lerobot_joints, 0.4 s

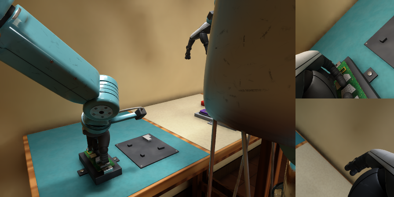R joints 25 27 -9 112 23 -92 18, 491 -285 266, 0 0 -100, 100 0 0, 96, tips 15 -12 123, 21 106 124, 4 106 125. L joints 64 43 -122 100 1 -50 110, 397 218 29, 0 0 -100, -100 5 0, 7, tips 18 -31 107, 18 -61 108, 7 -45 63. Torso joints 471. Base. Camera -50 381 318, 78 -57 -26, -60 -80 -3
{"right_j1.pos": 24.6, "right_j2.pos": 26.9, "right_j3.pos": -8.9, "right_j4.pos": 112.5, "right_j5.pos": 23.3, "right_j6.pos": -92.5, "right_j7.pos": 17.5, "right_grip.pos": 100, "right_thumb_x.pos": 15.0, "right_thumb_y.pos": -12.0, "right_thumb_z.pos": 123.1, "right_index_x.pos": 21.2, "right_index_y.pos": 105.6, "right_index_z.pos": 124.3, "right_middle_x.pos": 4.0, "right_middle_y.pos": 106.3, "right_middle_z.pos": 125.3, "left_j1.pos": 63.9, "left_j2.pos": 42.5, "left_j3.pos": -122.4, "left_j4.pos": 100.0, "left_j5.pos": 1.1, "left_j6.pos": -50.1, "left_j7.pos": 110.3, "left_grip.pos": 7, "left_thumb_x.pos": 18.0, "left_thumb_y.pos": -30.9, "left_thumb_z.pos": 106.6, "left_index_x.pos": 18.2, "left_index_y.pos": -61.0, "left_index_z.pos": 108.2, "left_middle_x.pos": 6.7, "left_middle_y.pos": -45.0, "left_middle_z.pos": 62.6, "t1.pos": 470.8, "forward.pos": 0.0, "left.pos": 0.0, "turn_left.pos": 0.0}

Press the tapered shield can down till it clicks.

{"right_j1.pos": 24.6, "right_j2.pos": 26.9, "right_j3.pos": -8.9, "right_j4.pos": 112.5, "right_j5.pos": 23.3, "right_j6.pos": -92.4, "right_j7.pos": 17.5, "right_grip.pos": 100, "right_thumb_x.pos": 15.0, "right_thumb_y.pos": -12.0, "right_thumb_z.pos": 123.1, "right_index_x.pos": 21.2, "right_index_y.pos": 105.6, "right_index_z.pos": 124.3, "right_middle_x.pos": 4.0, "right_middle_y.pos": 106.3, "right_middle_z.pos": 125.3, "left_j1.pos": 67.3, "left_j2.pos": 43.6, "left_j3.pos": -123.9, "left_j4.pos": 103.0, "left_j5.pos": 9.8, "left_j6.pos": -49.2, "left_j7.pos": 105.1, "left_grip.pos": 13, "left_thumb_x.pos": 18.1, "left_thumb_y.pos": -27.9, "left_thumb_z.pos": 106.6, "left_index_x.pos": 17.2, "left_index_y.pos": -66.0, "left_index_z.pos": 108.2, "left_middle_x.pos": 6.7, "left_middle_y.pos": -42.8, "left_middle_z.pos": 70.1, "t1.pos": 470.9, "forward.pos": 0.3, "left.pos": 0.0, "turn_left.pos": 0.0}
